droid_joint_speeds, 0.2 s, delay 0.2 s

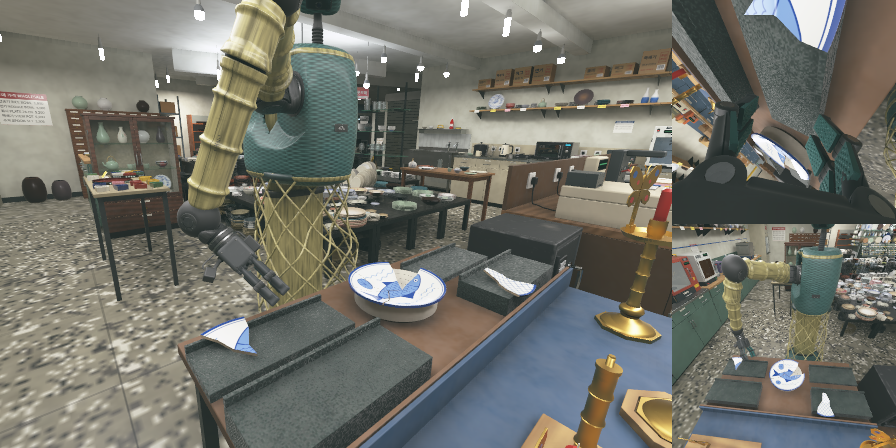R joints 110 22 -31 115 -75 68 -33, 557 -476 873, 54 48 -69, -84 36 -41, 74. Torso joints 800. Base. Camera 1130 -772 1213, -75 61 -28, 63 78 2

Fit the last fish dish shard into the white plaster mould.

[0.17, 0.23, -0.02, 0.19, 0.53, -0.31, 0.84, 0.04, 0.000, 0.000, 0.000, 0.00]
